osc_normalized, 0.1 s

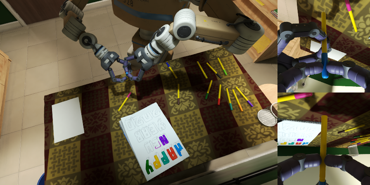R 457 125 133, 7 80 -59, -97 19 14, 2, tips 0 -11 130, 0 8 130. L 466 129 181, 45 -55 -70, 47 82 -33, 4, tips 0 12 131, 0 -8 131. Camera 753 387 734, -37 -27 -89, -48 88 -6

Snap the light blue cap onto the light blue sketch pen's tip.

[0.000, 0.003, 0.007, 0.000, 0.000, 0.000, 1.00, 0.000, 0.000, 0.000, 0.000, 0.000, 0.000, 0.001, -0.001, -0.007, 0.000, 0.000, 0.000, 0.99, 0.000, 0.000, 0.000, 0.000, 0.000, 0.000]
